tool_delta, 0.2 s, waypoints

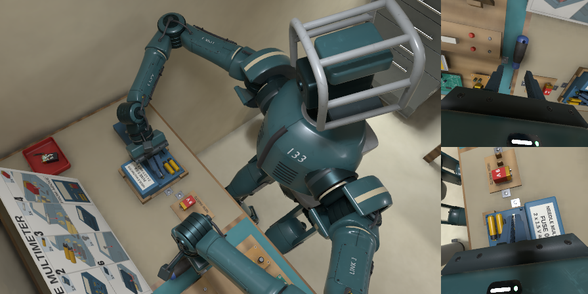R -98 922 463, 38 81 -45, -77 0 -64, 5. L 10 854 195, 0 100 0, -60 0 80, 45. Base. Camera 970, 8 85 52, 100 -10 0

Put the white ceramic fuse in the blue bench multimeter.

R494500506500500500495 L501501500500500500500 B500500500
